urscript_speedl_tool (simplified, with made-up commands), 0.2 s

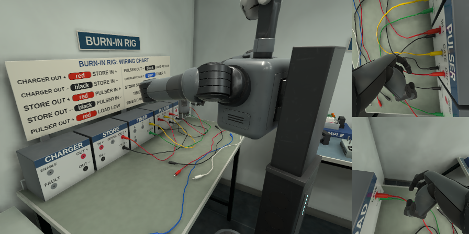R 146 376 1323, -36 93 4, 78 27 56, 13, tips 17 26 108, 26 67 109, 6 44 74, -13 40 67. L 41 372 1144, 5 65 76, -2 -76 65, 13, tips 18 -26 108, 26 -67 109, 6 -44 75, -13 -40 66. Base. Camera 495, 0 33 94, 100 0 0

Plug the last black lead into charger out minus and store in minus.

right: speedl(in_tool([-0.059, 0.006, -0.014, -0.08, 0.07, 0.15]), a=5)
right: rq_move(221)
right: set_thumb([0.000, 0.000, 0.000])
right: set_index([0.000, 0.000, 0.000])
right: set_middle([0.000, 0.000, 0.000])
right: set_ring([0.000, 0.000, 0.000])
left: speedl(in_tool([-0.040, -0.056, -0.051, 0.28, 0.19, 0.04]), a=5)
left: rq_move(221)
left: set_thumb([0.000, 0.000, 0.000])
left: set_index([0.000, 0.000, 0.000])
left: set_middle([0.000, 0.000, 0.000])
left: set_ring([0.000, 0.000, 0.000])
set_base([0.000, 0.000, 0.00])
